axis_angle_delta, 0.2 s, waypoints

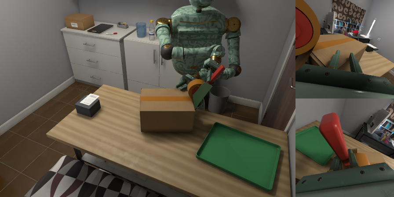R 579 14 286, 85 -27 -45, 1 -85 52, 22. L 476 -141 175, 59 -80 -10, -80 -60 1, 30. Base. Camera 1591 -293 919, -80 -4 -60, -3 100 -2

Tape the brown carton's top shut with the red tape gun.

right position: 0.2 0.3 1.0; rotation: 0.53 0.14 -0.84 0.7; gripper: 0.0
left position: 0.1 0.1 -1.2; rotation: 0.75 0.65 0.07 2.4
base: 0.0 0.0 0.0
